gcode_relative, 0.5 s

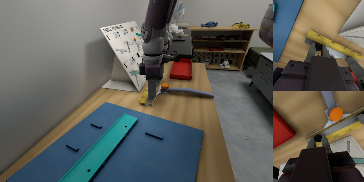R 457 -185 36, -1 0 -100, 19 98 0, 24. L 435 -37 35, 1 0 -100, 40 -91 1, 24. Base. Camera 261 425 314, 40 -78 -48, -90 -44 -4

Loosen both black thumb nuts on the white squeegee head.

T1 G91 G1 X0.3 Y1.5 Z0.2 A0.2 B0.0 C0.6 S18.6
T2 G91 G1 X0.5 Y-0.8 Z0.0 A0.1 B0.0 C0.2 S18.1
